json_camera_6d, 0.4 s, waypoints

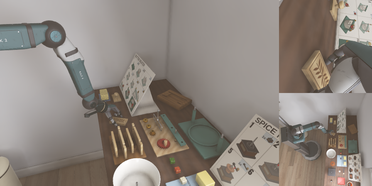R -125 160 1057, 52 80 31, 25 -49 84, 48, tips 15 4 124, 15 90 126, 6 44 75. Base. Camera 1456, -2 -87 -50
{"arm": {"position": [-0.125, 0.160, 1.057], "rotation": [-0.816, 0.361, 0.452, 0.248, -0.488, 0.837], "gripper": 0.048, "thumb": [0.015, 0.004, 0.124], "index": [0.015, 0.090, 0.126], "middle": [0.006, 0.044, 0.075]}, "base": [0.000, 0.000, 0.000]}

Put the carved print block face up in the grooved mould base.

{"arm": {"position": [-0.125, 0.161, 1.057], "rotation": [-0.818, 0.359, 0.449, 0.246, -0.487, 0.838], "gripper": 0.041, "thumb": [0.015, 0.007, 0.124], "index": [0.015, 0.080, 0.126], "middle": [0.006, 0.044, 0.074]}, "base": [0.000, 0.000, 0.000]}
